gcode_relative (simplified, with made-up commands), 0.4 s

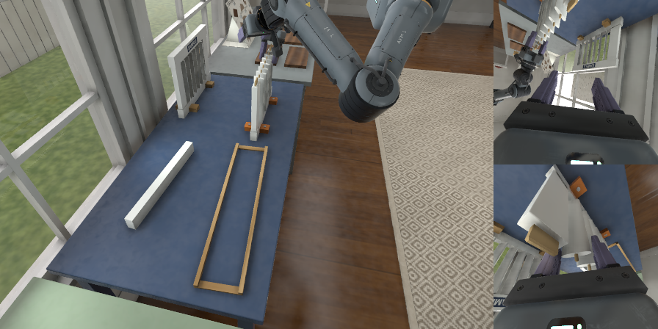R 440 -144 227, 15 30 -94, -89 46 0, 58. L 456 176 435, 43 -69 -58, 85 52 0, 66. Base. Camera 286 1113 767, 14 -71 -68, -98 -20 0

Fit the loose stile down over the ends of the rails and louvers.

T1 G91 G1 X8.2 Y5.8 Z65.8 A0.7 B-0.4 C-1.5 S57.9
